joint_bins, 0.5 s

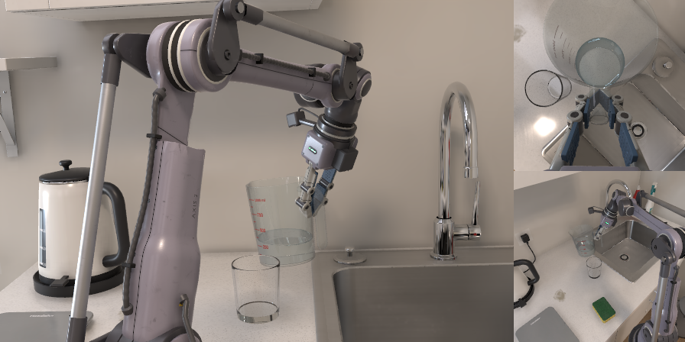R joints 30 17 100 24 84 105, 482 -166 163, 29 29 -91, 70 -72 -1, 14. Camera -575 -153 430, 98 7 -19, 6 -100 -5

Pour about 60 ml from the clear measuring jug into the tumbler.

148 100 104 87 143 111 0
